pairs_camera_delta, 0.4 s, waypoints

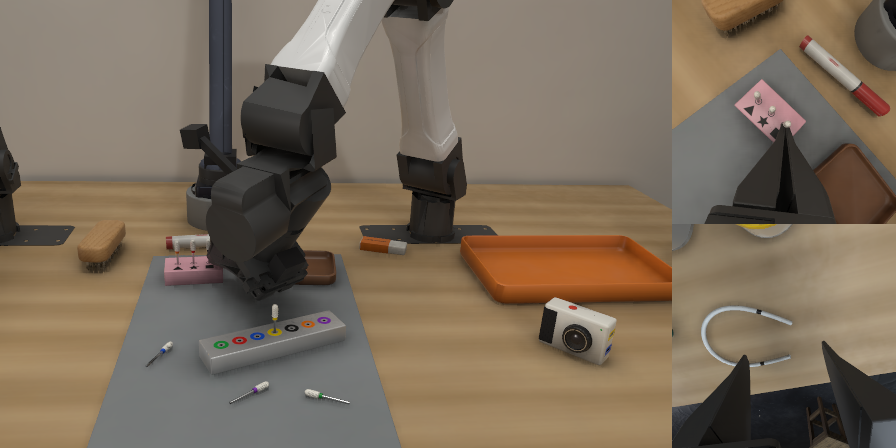R -410 19 505, -7 93 36, 99 4 10, 75. L -141 35 753, -45 58 67, 70 -24 67, 1. Camera 344, 5 -93 -36

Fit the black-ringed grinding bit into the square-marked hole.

R: position x=+0 y=+0 z=+0 | L: position x=+0 y=+0 z=+0 grip=+15
